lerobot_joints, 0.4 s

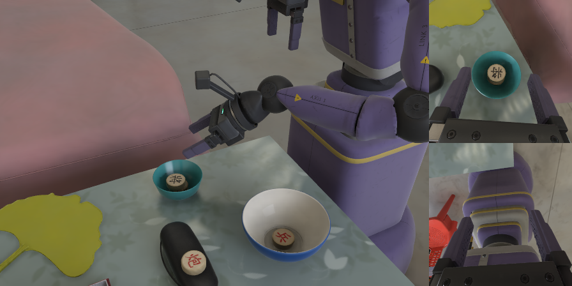R joints 83 18 -69 144 87 -115 122, 226 -27 272, 0 0 -100, 0 -100 0, 68. L joints 45 38 -66 108 5 -42 -132, 447 37 134, 71 -41 -58, -50 -86 0, 68. Torso joints 123. Camera 666 629 599, -32 -73 -60, -91 42 -2
{"right_j1.pos": 82.5, "right_j2.pos": 17.7, "right_j3.pos": -69.5, "right_j4.pos": 143.8, "right_j5.pos": 87.3, "right_j6.pos": -115.1, "right_j7.pos": 121.6, "right_grip.pos": 100, "left_j1.pos": 45.1, "left_j2.pos": 38.4, "left_j3.pos": -65.5, "left_j4.pos": 107.9, "left_j5.pos": 4.8, "left_j6.pos": -42.5, "left_j7.pos": -131.5, "left_grip.pos": 100, "t1.pos": 123.0}

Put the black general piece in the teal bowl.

{"done": true}
